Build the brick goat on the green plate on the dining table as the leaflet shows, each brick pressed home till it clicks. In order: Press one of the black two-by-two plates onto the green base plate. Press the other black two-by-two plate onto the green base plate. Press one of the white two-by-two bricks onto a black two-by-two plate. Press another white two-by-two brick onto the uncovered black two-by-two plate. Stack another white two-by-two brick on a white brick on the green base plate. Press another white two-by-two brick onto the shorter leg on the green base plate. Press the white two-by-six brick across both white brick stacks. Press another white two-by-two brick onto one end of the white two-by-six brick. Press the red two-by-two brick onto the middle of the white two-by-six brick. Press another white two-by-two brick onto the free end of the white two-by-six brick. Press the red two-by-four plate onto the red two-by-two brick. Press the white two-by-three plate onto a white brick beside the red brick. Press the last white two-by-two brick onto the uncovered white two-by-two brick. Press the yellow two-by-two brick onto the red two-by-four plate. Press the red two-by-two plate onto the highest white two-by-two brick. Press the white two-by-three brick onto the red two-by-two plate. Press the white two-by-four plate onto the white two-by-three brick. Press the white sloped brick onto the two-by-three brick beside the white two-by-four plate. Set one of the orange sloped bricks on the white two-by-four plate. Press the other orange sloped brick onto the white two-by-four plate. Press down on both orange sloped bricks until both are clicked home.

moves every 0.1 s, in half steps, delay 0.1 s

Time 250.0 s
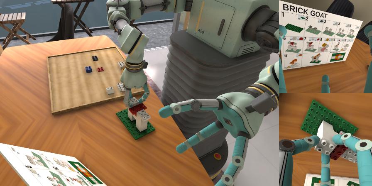C540 R499619386501600498556498417030t500480645i520512645m479513645e481559455 L525569301418539458446424536142t500582647i571459647m429459647e643543313

R501512503
R501508503
R501504503
R501500503t500506498i480496492m520495492
R501500503
R501500503
R501500503500500500500
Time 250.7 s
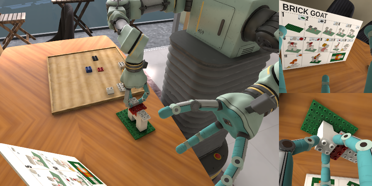C540 R499619386501600499556499417030t500480645i520513646m478513645e481558455 L525569301418539458446424536142t500582647i571459647m429459647e643543313

hold
Rm521495491
Rt500505498
Rt500503499i490498496m511497496
R501502503t500499500i499500500m500499500
Rt500498500i501501500m499501500
Rt500497500i502501500m498501500
Rt500496500i503502500m497502500
hold
Rm497502500
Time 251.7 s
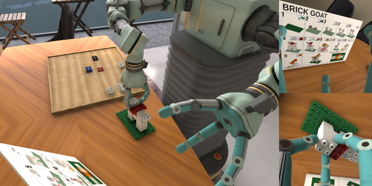C540 R499619386501600499556499417037t500476645i523514646m476514645e481558454 L525569301418539458446424536142t500582647i571459647m429459647e643543313

Rm498502500
Rm498502500
hold
Rm499502501
hold
R501492503
R501474503
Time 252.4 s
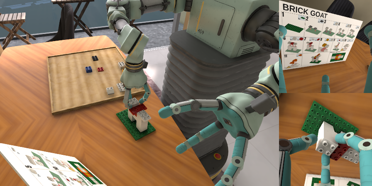C540 R499619386501600499556499417040t500475645i524515646m474516645e481558455 L525569301418539458446424536142t500582647i571459647m429459647e643543313

R497454516500496500500
R495440541500488500500t500497500i501500500m501499500
R489444576500474500500t500496501m501498500
R485466611500460500500t500496501
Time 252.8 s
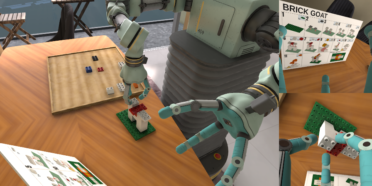C540 R499613387501600499558499419041t500474645i525515646m473517646e480554456 L525569301418539459446424536142t500582647i571459647m429459647e643543313

R482490634500446500500i501500500
R479510645502436501500
R481522646502428501500
R481530646502424501500
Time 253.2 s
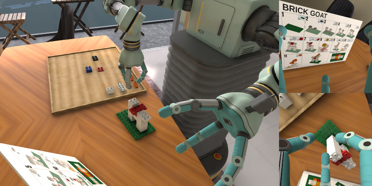C540 R496610406501600499577499436043t500470646i526515646m474515646e473550474 L525569301418539459446424536142t500582647i571459647m429459647e643543313

R482536644502420501500m499500500
R482538644500418500500
R482538644500418500500t500499500
R481538646500422500500
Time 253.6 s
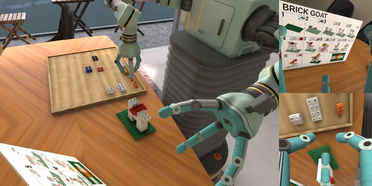C540 R492614429500600500597500475044t500470646i526515646m474515646e471550496 L525569301418539459446424536142t500582647i571459647m429459647e643543314

R482538643502428501500
R482538638502436501500
R486538624502446501500
R487538606500458500500
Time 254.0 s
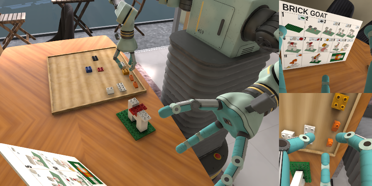C540 R489620452500600500599500516045t500469646i526515646m473515646e474550519 L525569301418539458446424536142t500582647i571459647m429459647e643543313

R491538581500470500500
R493538556500482500500
R497532533
hold
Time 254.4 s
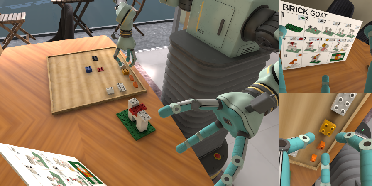C540 R487626466500600500594500535045t500469646i526515646m473515646e480552534 L525569301418539458446424536142t500582647i571459647m429459647e643543313

hold
hold
hold
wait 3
R503502499
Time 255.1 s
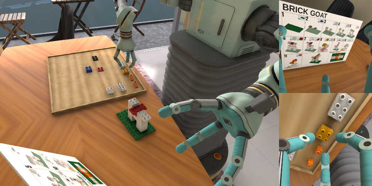C540 R487628468500600500593500536045t500469646i526515646m473515646e481553536 L525569301418539458446424536142t500582647i571459647m429459647e643543313

hold
hold
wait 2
R499518502500498500500
R498536499
